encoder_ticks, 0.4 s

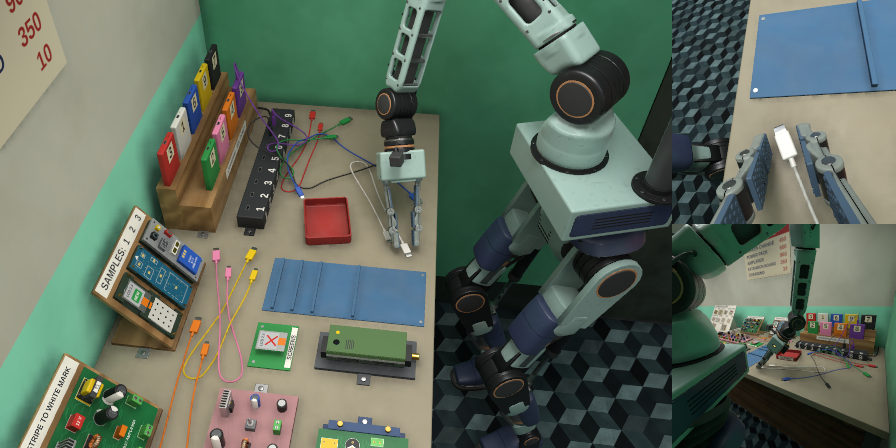R joints 54 51 24 127 30 31 30, 346 -9 31, 4 64 -77, 100 -7 -1, 29. Torso joints 398. Base. Camera 667 921 1044, -13 -69 -71, -98 18 0
2664,2629,2322,3489,2388,2396,2391,29,398,0,0,2048

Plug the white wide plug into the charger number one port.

2663,2650,2318,3482,2386,2385,2382,29,398,0,0,2048
